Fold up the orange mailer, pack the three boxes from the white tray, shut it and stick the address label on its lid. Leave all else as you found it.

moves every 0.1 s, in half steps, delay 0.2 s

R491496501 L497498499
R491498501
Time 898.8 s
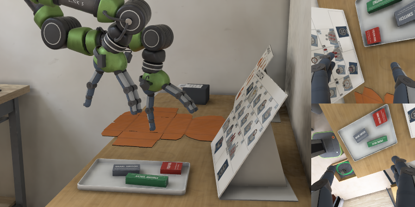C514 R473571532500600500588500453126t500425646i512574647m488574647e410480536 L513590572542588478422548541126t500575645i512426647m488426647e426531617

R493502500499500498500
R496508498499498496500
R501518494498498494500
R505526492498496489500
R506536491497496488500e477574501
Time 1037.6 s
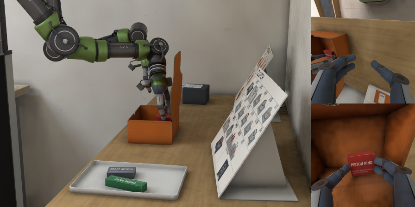C514 R511611650518598504515493599053t500462645i512533647m488533647e424538636 L500596706519589459525536590035t500527645i512475647m488474647e400555724

R500540500
hold
hold
hold
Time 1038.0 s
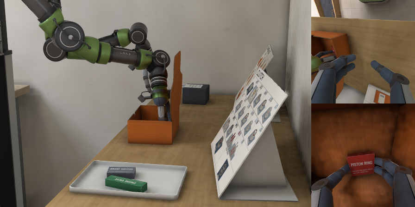C514 R511620651518598504515493599053t500462645i512533647m488533647e427535637 L500596706519589459525536590035t500527645i512475647m488474647e400555724

hold
hold
hold
R499500496
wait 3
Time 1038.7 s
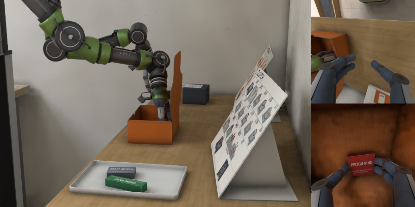C514 R511620651518598504515493599053t500462645i512533647m488533647e427535637 L500596706519589459525536590035t500527645i512475647m488474647e400555724

hold
R496498498t500505499i500496499m500496499
R493496497t500501500i500499500m500499500
R493490497t500498500i500502500m500502500
R493478497t500497500i500503500m500503500
R492452498t500496500i500504500m500504500
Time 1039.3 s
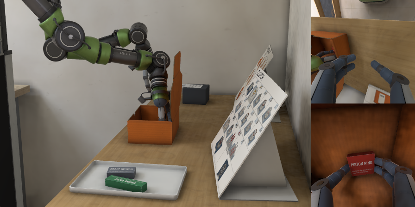C514 R511620650518598504515493599054t500461645i512533647m488533647e427536637 L500596706519589459525536590035t500527645i512475647m488474647e400555724

R491424497t500492500i500510500m500510500
R488398496t500494500m500510500
R486382497t500497500
R486378497
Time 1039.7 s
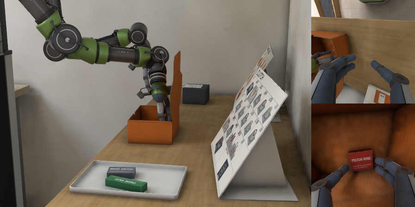C514 R510611650518598504515493599067t500456645i512540647m488540647e422539635 L500596706519589459525536590035t500527645i512475647m488474647e400555724

R486384493501504497500m500501500
R482422464507520481500i500501500
R478464433514540467500
R474496412519558459500
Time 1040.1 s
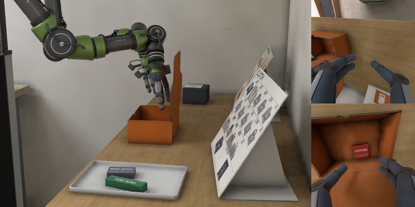C514 R508592649519598504516493598073t500454645i512544647m488545647e418542633 L500596706519589459525536590035t500527645i512475647m488474647e400555724

R472508409522566457500
R471510414523572461500
R468510418525574465500
R470510421525576469500
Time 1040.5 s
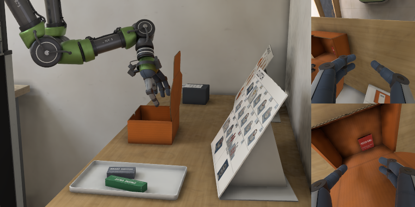C514 R506590638539592505538479590073t500454645i512544647m488545647e408548627 L500596706519589459525536590035t500527645i512475647m488474647e400555724

R470510424526578471500
R472510428526578474500
R470510429527578475500
R470510431527578480500
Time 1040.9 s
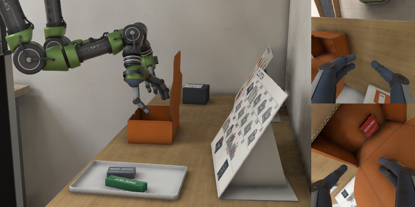C514 R502592624557582497566457562073t500454645i512544647m488545647e398552621 L500596706519589459525536590035t500527645i512475647m488474647e400555724

R469510434529580481500
R469510434530580483500
R470510436528580484500
R469510437528580484500
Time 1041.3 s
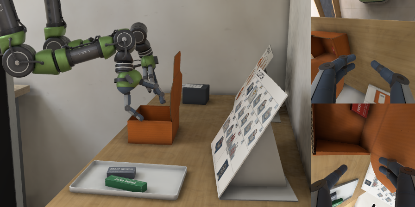C514 R497594611562576480578440515073t500454645i512544647m488545647e390554618 L500596706519589459525536590035t500527645i512475647m488474647e400555724

R471510440528580484500
R471510440530580483500
R471510440531580485500
R474508441531580485500
